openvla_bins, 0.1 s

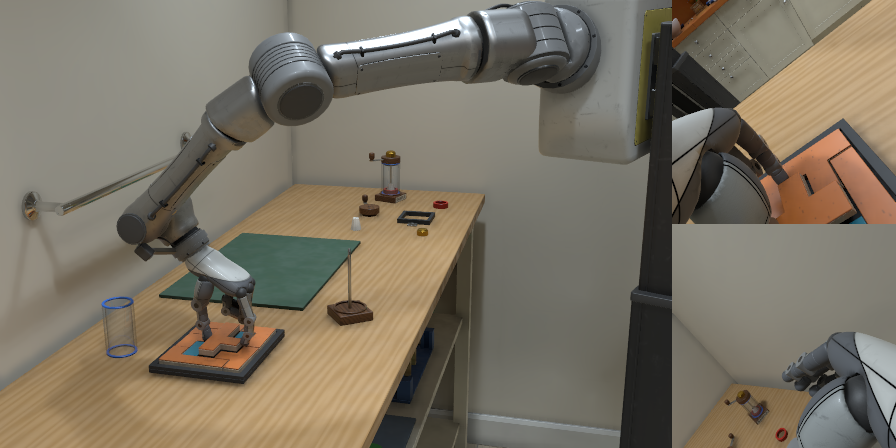R 562 -380 2017, -88 47 11, 3 -18 98, 104, tips 9 -10 133, 25 112 135, 7 113 135, -11 113 131. L -178 184 1407, 1 96 29, -97 -7 25, 35, tips 13 -14 134, 17 -80 135, 7 -49 68, -11 -47 60. Base. Camera 600, -1 -96 -27

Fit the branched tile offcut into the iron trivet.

128 128 128 128 128 128 255 128 128 128 128 128 128 128 128 128 128 128 128 128 128 127 128 128 128 86 128 128 128 128 128 128 128 128 128 128 128 128 128 128 128
